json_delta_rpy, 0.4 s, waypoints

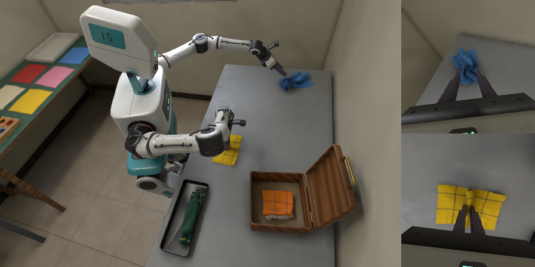R 394 -74 14, 1 0 -100, -30 -95 0, 12. L 770 349 123, 64 9 -76, 13 -99 0, 49. Base. Camera 380 -800 1052, -9 63 -77, 99 -3 -15

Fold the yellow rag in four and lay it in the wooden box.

{"right": {"position": {"x": -0.8, "y": -0.1, "z": 11.8}, "rotation": {"roll": -0.1, "pitch": 0.2, "yaw": 0.2}, "grip": 0.05}, "left": {"position": {"x": 0.2, "y": 0.0, "z": -0.2}}}
